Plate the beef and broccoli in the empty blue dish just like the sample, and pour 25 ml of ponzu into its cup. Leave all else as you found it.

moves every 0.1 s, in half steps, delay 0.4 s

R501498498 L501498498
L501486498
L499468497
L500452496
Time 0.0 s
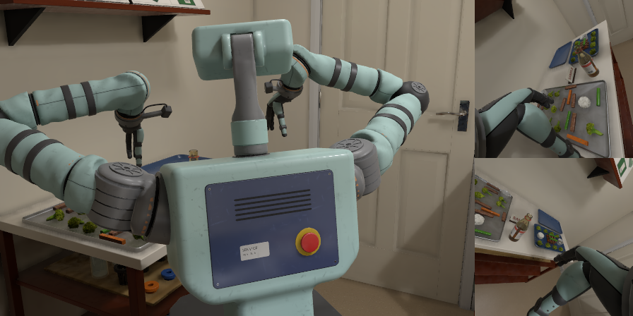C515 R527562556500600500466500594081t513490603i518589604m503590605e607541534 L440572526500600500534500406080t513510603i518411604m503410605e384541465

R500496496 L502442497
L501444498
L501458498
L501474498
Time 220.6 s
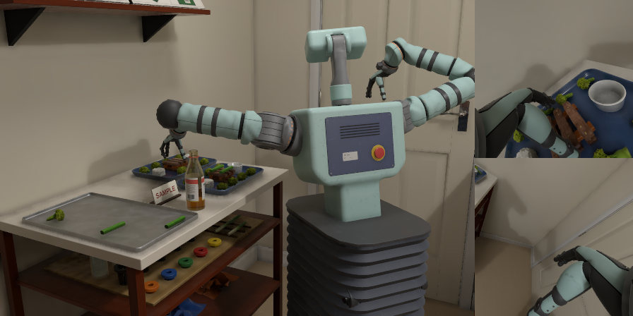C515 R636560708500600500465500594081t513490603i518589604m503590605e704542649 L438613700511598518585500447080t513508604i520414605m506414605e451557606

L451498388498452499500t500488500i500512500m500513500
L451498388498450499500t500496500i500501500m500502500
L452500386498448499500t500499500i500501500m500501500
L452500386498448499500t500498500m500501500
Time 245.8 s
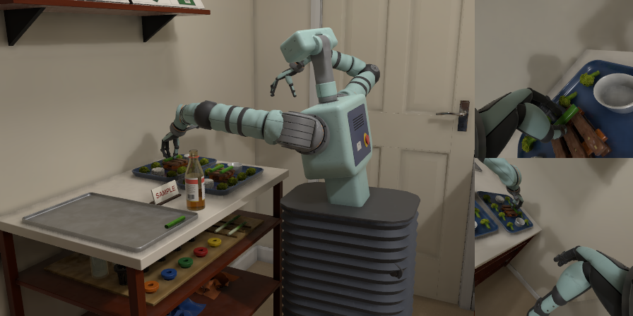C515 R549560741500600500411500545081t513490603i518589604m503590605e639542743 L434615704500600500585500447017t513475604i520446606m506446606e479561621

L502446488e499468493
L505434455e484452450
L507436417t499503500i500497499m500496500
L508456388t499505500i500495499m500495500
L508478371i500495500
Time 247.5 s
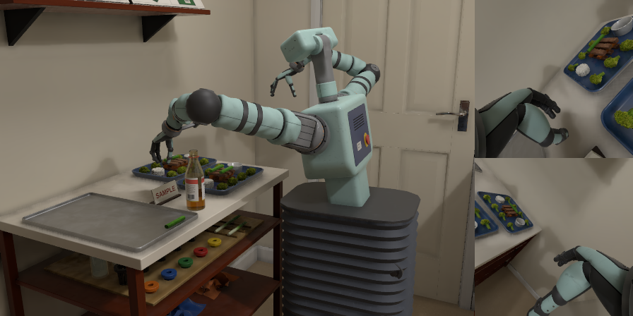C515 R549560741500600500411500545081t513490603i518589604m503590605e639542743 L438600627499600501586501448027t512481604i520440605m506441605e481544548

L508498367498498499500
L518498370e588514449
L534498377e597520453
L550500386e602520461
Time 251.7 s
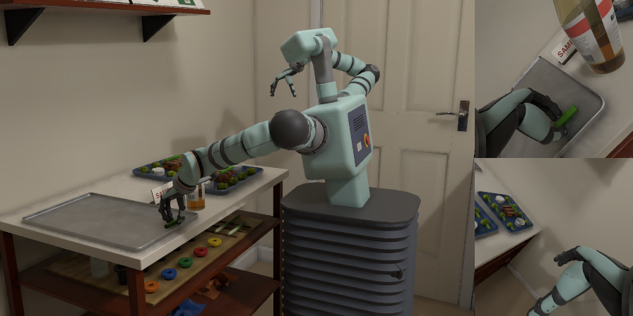C515 R549560741500600500411500545081t513490603i518589604m503590605e638542744 L455625559500600500586500450016t512476604i520447605m506448605e531552510

Lt501494499i499501499m499501499
hold
hold
Li499503499m500502499
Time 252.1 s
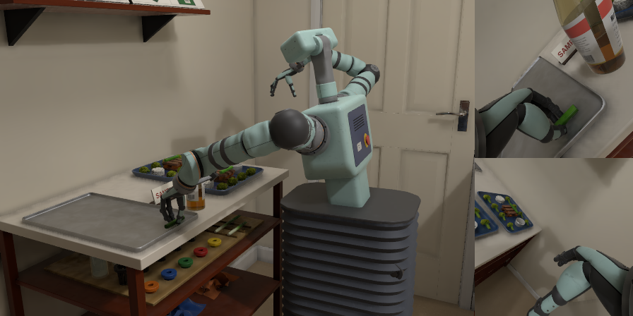C515 R549560741500600500411500545081t513490603i518589604m503590605e638542744 L455625559500600500586500450010t512475604i521452606m506452606e532552510

hold
Lt500496499
hold
L501494498
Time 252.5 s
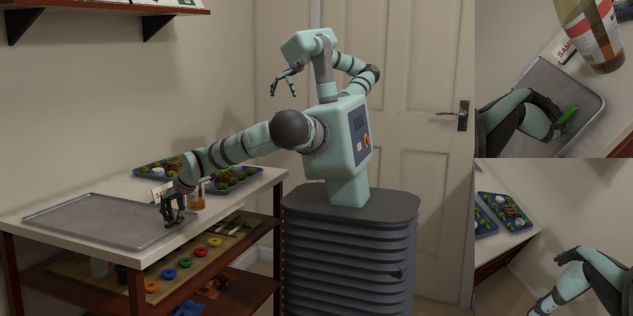C515 R549560741500600500411500545081t513490603i518589604m503590605e638542744 L455625559500600500586500450009t513474604i520452605m505452605e532552510

L501472498
L502444501
L495414509e513500498
L484396521e496498500
L460410547e450488511
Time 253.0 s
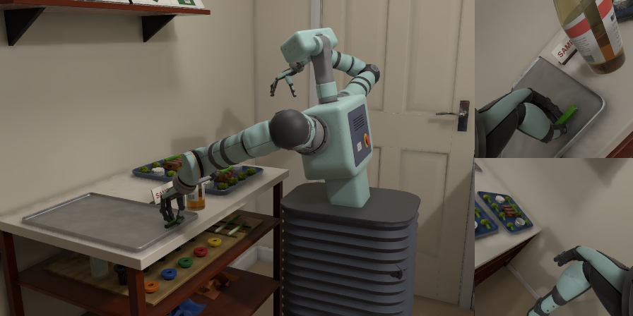C515 R549560741500600500411500545081t513490603i518589604m503590605e638542744 L455625559500600500586500450009t513474604i520452605m505452605e532552510

L438440573e408482524
L436470597
L450488614
L475496623501502503500
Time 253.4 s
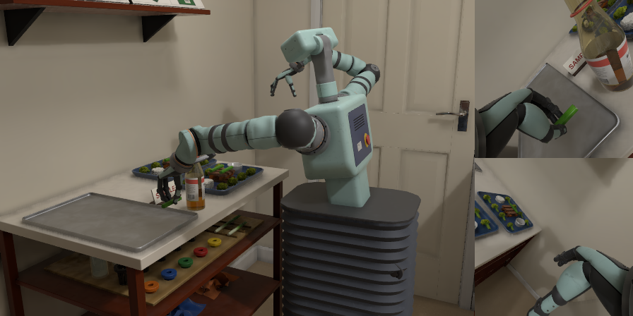C515 R549560740500600500411500545081t513490603i518589604m503590605e639542743 L453608561500600500586500450009t512474604i520452605m505452605e534552510

L493496627501502503500
L504496628
L508498628
L506498629502502501500e421484589
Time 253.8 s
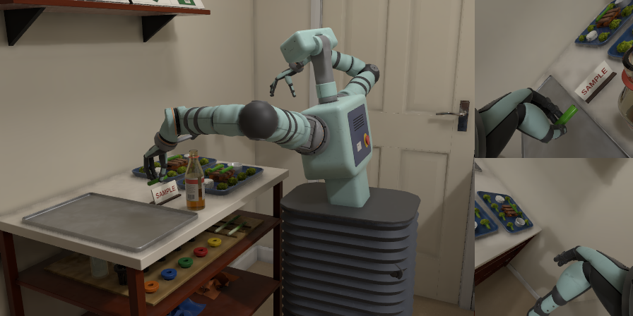C515 R549560741500600500411500545081t513490603i518589604m503590605e638542744 L440600582501600500586499450009t512474604i520452605m505452605e512548517

L504498628
L507496627
L507496627
L505496626500502500500
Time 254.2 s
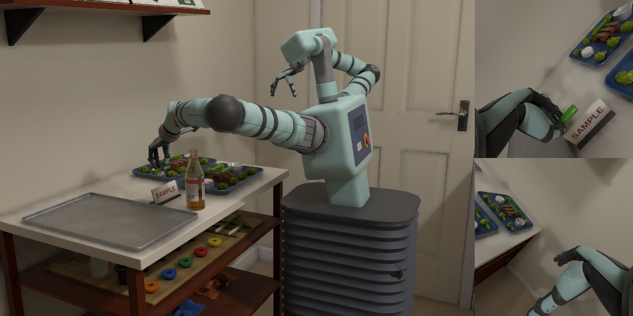C515 R549560741500600500411500545081t513490603i518589604m503590605e639542743 L440600610500600500586500449009t512474604i520452605m505452605e492546532

L505498626t499495499i500502500
L505498626
L502498627e486504623
L503496625503502502500e499506625
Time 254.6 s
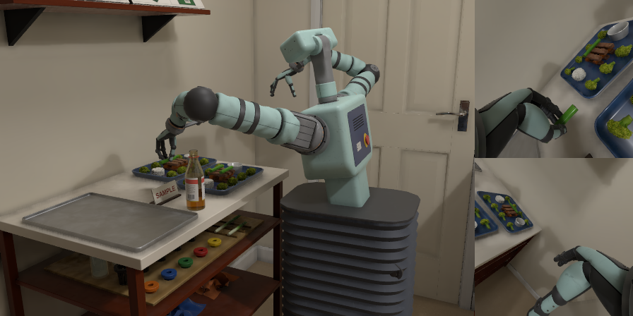C515 R549560741500600500411500545081t513490603i518589604m503590605e639542743 L441600640500600500586500448009t512474604i520452605m505452605e478543555

L502496623
L503502614
L501510597
L500520562
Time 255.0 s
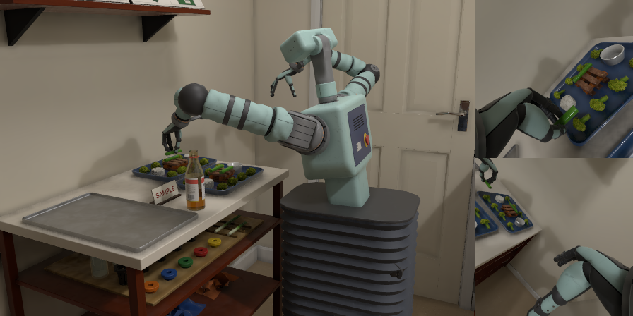C515 R549560741500600500411500545081t513490603i518589604m503590605e639542743 L442600669501600499585499448009t512474604i520452606m505452605e472543583

L498526529
L499516506
L499504497
hold
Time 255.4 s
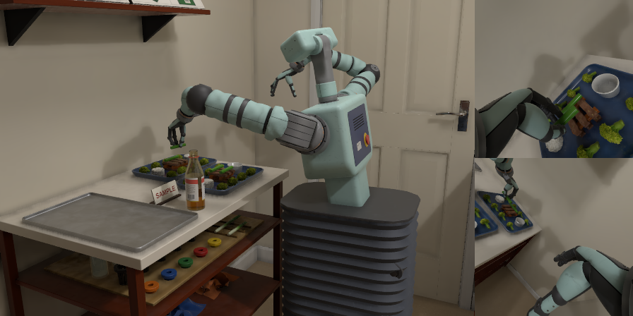C515 R549560741500600500411500545081t513490603i518589604m503590605e639542743 L443601695501600500585499447009t511474604i520452606m505452605e475547608

hold
hold
hold
L501496494
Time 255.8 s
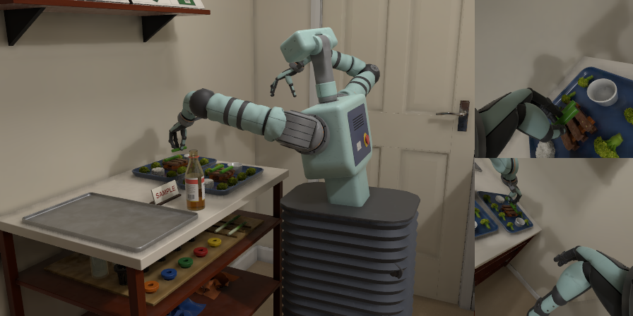C515 R549560741500600500411500545081t513490603i518589604m503590605e639542743 L443605699500600500585500447009t511474604i520452606m505452605e476551613

L499496493
hold
Lt501495499i500502499
hold
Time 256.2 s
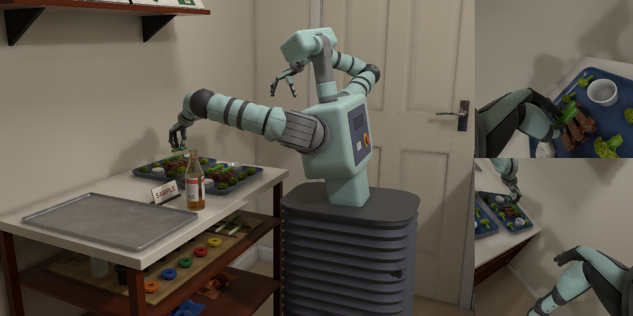C515 R549560741500600500411500545081t513490603i518589604m503590605e639542743 L443605699500600501585500447009t511474604i520452606m505452605e476551613

hold
hold
hold
hold
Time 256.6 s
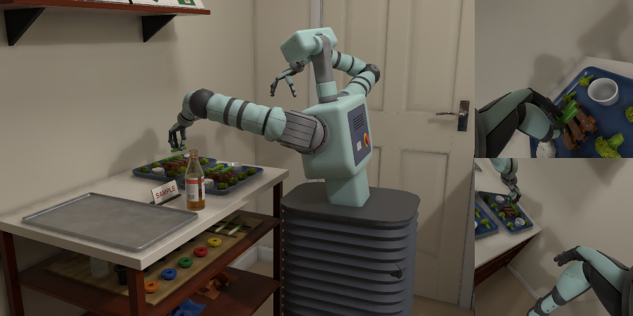C515 R549560741500600500411500545081t513490603i518589604m503590605e639542743 L442605698500600501585500447009t512474605i520452606m505452605e476551612

L502506497
L502516497
L502524497
L501528498
L501528498500500500500
